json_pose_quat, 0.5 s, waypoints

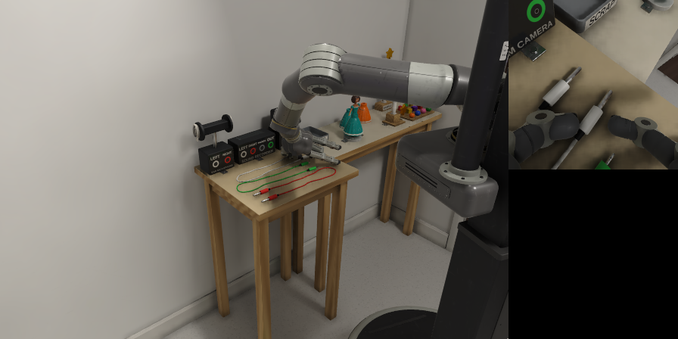R 646 193 10, 45 -48 -76, -59 -79 16, 29, tips 0 -27 157, 30 125 157, 0 26 160, -30 125 157. Camera -629 768 703, 85 -24 -47, -29 -96 -4
{"arm": {"position": [0.646, 0.193, 0.010], "rotation": [0.177, 0.897, -0.270, 0.302], "gripper": 0.029, "thumb": [0.000, -0.027, 0.157], "index": [0.030, 0.125, 0.157], "middle": [0.000, 0.026, 0.160], "ring": [-0.030, 0.125, 0.157]}}

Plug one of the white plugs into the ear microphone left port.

{"arm": {"position": [0.646, 0.192, 0.008], "rotation": [0.177, 0.897, -0.268, 0.302], "gripper": 0.019, "thumb": [0.000, -0.023, 0.158], "middle": [0.000, 0.021, 0.160]}}
